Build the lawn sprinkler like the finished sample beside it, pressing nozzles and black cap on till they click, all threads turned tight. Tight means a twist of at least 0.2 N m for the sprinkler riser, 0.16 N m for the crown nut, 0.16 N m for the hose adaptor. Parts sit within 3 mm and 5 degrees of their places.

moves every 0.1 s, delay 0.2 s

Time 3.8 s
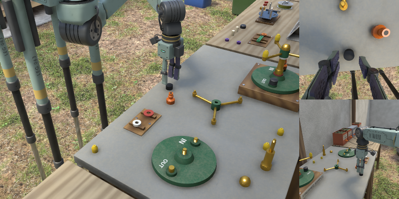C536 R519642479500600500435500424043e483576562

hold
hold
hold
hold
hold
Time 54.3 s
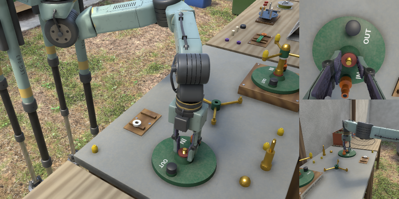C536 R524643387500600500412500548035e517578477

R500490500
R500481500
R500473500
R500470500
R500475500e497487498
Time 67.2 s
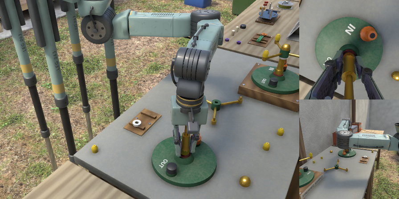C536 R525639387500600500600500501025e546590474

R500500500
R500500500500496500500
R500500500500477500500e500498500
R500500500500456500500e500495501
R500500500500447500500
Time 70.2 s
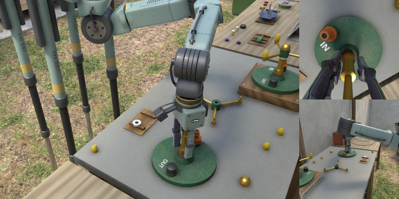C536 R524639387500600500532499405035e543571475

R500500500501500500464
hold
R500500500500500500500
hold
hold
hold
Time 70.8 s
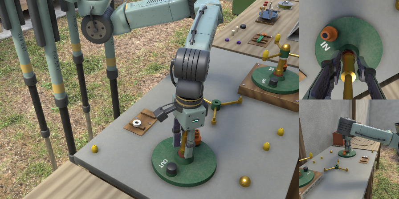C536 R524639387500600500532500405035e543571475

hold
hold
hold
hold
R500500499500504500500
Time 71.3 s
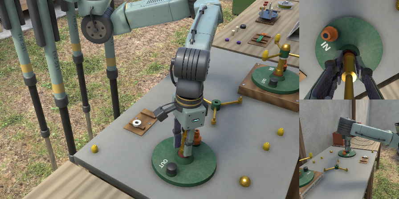C536 R524639387500600500532500405025e543571475

R500500499500523500500
R500500499500544500500e503509501
R500500500500554500500
R500500500500556500500e502509500
R500500499500557500500
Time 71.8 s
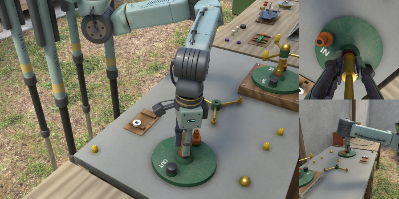C536 R524639387500600500498500400025e544573475

R500500499500557500500e502510500
R500500499500556500500
R500500499500555500500e502508501
R500500499500555500500
R500500499500556500500e501508498
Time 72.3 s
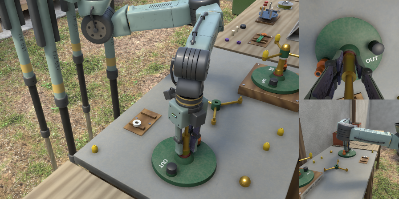C536 R524639387500600500412500452025e545579475

R500500499500555500500
R500500499500556500500e501507500
R500500499500556500500
R500500499500555500500e501507500
R500500499500555500500e500503498
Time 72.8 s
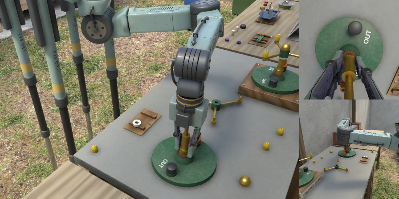C536 R525639387500600500414500552025e546583475

R500500499500555500500
R500500499500556500500e500505498
R500500499500556500500
R500500499500556500500e500504498
R500500499500556500500
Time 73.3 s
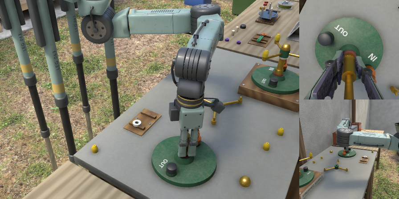C536 R525639387500600500502500600025e546586475

R500500499500555500500e500504498
R500500499500555500500
R500500499500555500500e500503499
R500500499500551500500
R500500499500532500500
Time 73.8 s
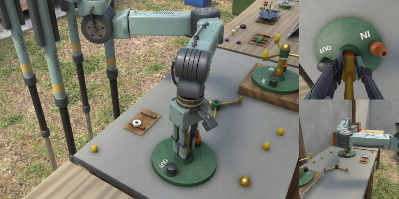C536 R525640387500600500588500548025e546590474

R500500499500512500500
hold
hold
R500500500500500500510
hold
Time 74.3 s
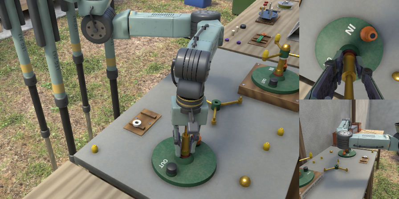C536 R524640387500600500600500500025e546591474

hold
hold
hold
hold
R501500500500487500500
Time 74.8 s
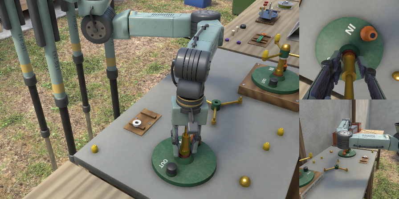C536 R524640387500600500600500500035e546591474

R501500500500465500500e500496501
R500500500500450500500
R500500500500445500500e500494502
R500500501500444500500
R501500501500444500500e500495502
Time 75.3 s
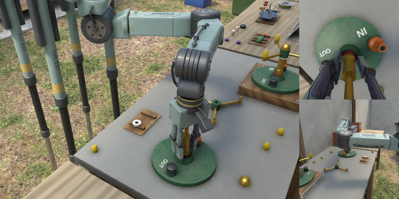C536 R525640387500600500585500552035e546590474

R500500500500446500500
R500500500500445500500e500495502
R500500501500445500500
R500500501500444500500e500494503
R499500501500445500500
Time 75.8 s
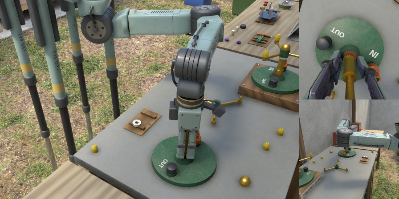C536 R525640387500600500497500600035e546587474

R499500500500445500500e499492500
R499500500500445500500
R500499500500445500500e499492501
R500500500500444501500
R500500500500444501500e499492501
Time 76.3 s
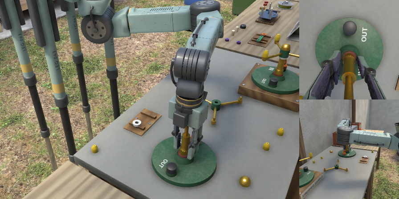C536 R524640387500600500412500548035e546584475

R499500500500445500500
R499500500500446500500e498490499
R499500499500445500500
R500499499500444500500e498491500
R500500500500445500500
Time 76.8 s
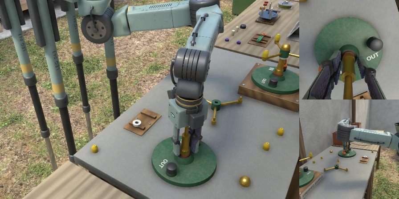C536 R524640387500600500415500447035e545579475

R500500500500446500500e498490501
R500500499500457500500
R500500499500480500500
R500500500500494500500
hold
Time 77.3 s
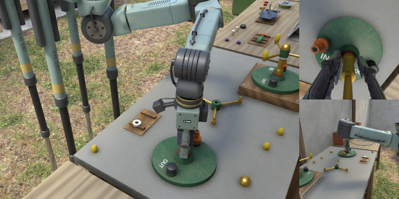C536 R524640387500600500489500401035e544575475

hold
R500500500500501500464
hold
hold
hold
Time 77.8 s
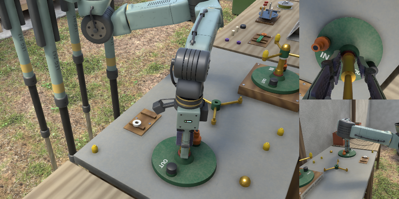C536 R524640387500600500490500400034e544575475

hold
hold
hold
hold
R500500499499512500500
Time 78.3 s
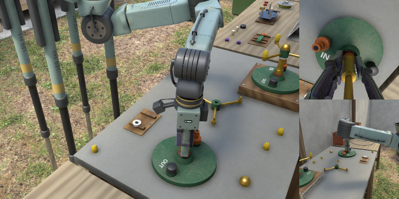C536 R524640387500600500490500401025e544575475

R500500500499535500500e502506502
R500500500500551500500
R500500500500555500500e502509500
R500500500500556500500
R500500500500555500500e502509501
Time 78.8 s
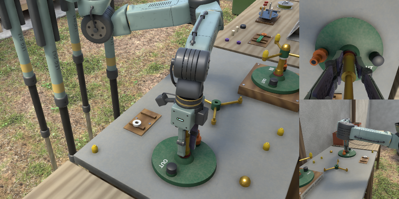C536 R524640387500600500439500420025e545577475

R500500500500556500500
R500500500500555500500e501507500
R500500499500556500500
R501500499500556500500e501506500
R501500499500555500500
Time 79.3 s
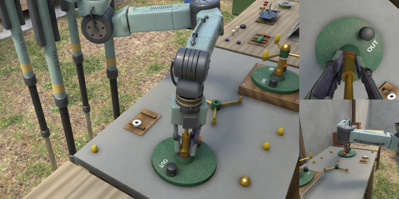C536 R524640387500600500401500513025e545582475

R501500499500554500500e501506501
R500500499500555500500
R500500499500555500500e500504498
R500500499500555500500
R500500499500556500500e500504498
